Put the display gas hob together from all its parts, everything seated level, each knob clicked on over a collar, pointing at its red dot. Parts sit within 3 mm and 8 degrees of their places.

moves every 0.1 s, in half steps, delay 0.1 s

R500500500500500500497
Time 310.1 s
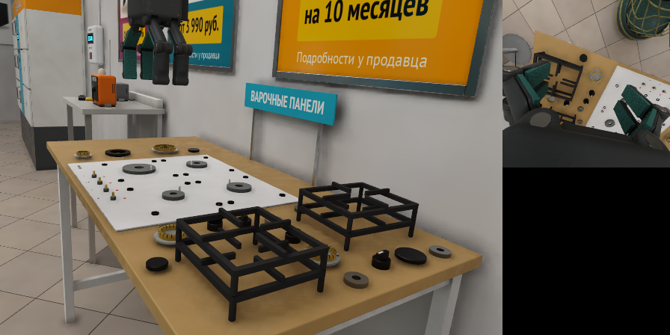C514 R463509405500600500442500581112e373379441

R500506504
R499516511501498498488
R503538521501494498500
R506562532500486500486
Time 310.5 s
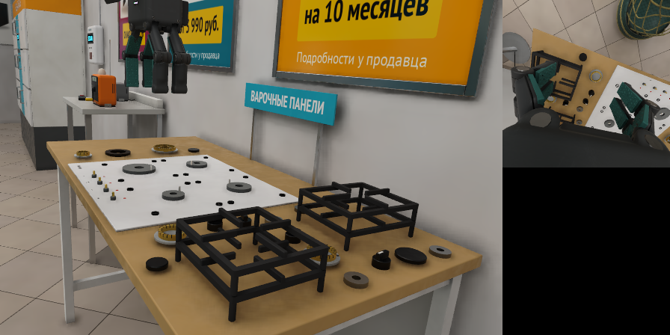C514 R463513407500600500440500580099e375380440

R508580542500480500500e545524504
R509590549500476500486e551528505
R506592550500472500500e556530499
R506592550501472498493e560532496
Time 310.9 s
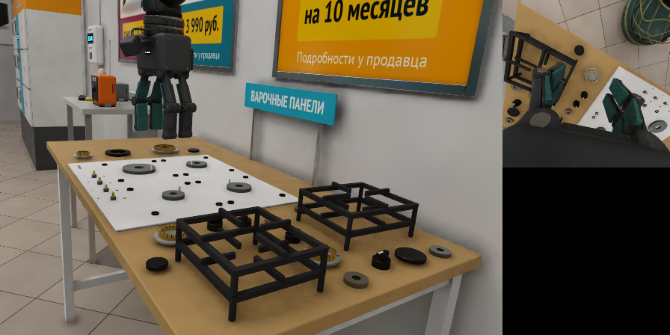C514 R464533417499600500427500568075e386387441

R509594549501472498500
R509594549501472498500
R507588544500478500500
R504576536500486500500
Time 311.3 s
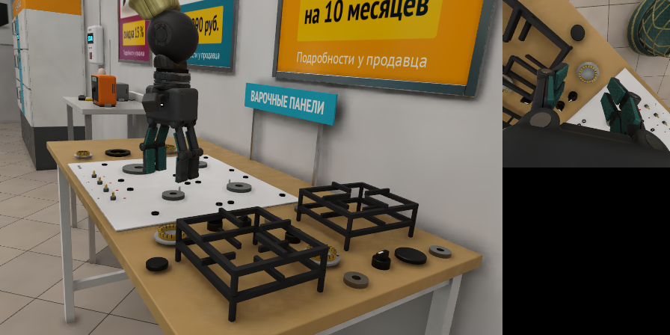C514 R466553428499600500415500552069e400396442

R503556526501492498500e538532504
R500536513e523520503
R499518506
hold
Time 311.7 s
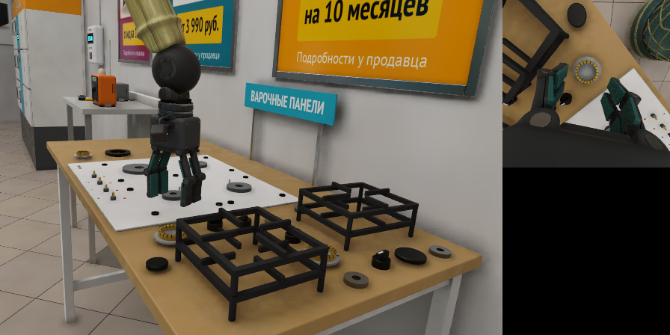C514 R467563432500600500413500549069e406401443

R500500500
hold
hold
R498510499
R498524499
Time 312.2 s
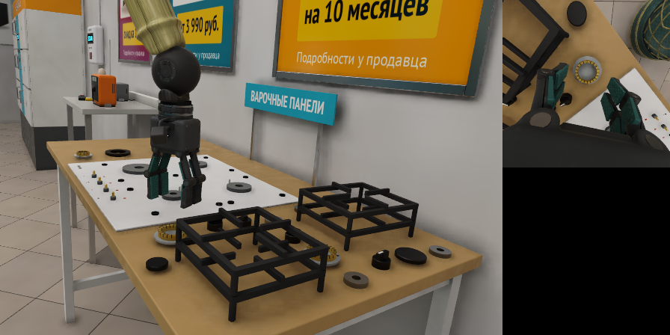C514 R467563432500600500413500549069e407402442

R497546501
R499560502
R500558500
R500546500
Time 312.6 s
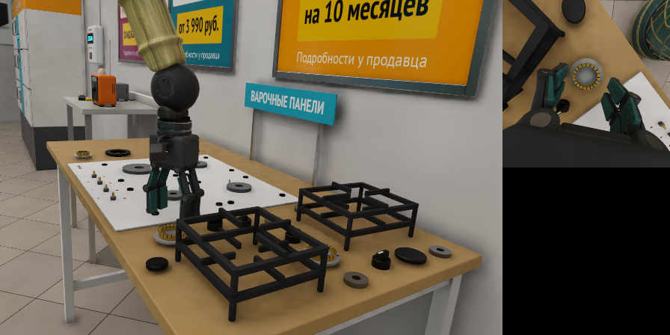C514 R467575431500600500413500549069e415409441

R497530501
R499516502e511514501
R500508500e505508503
Re502502501
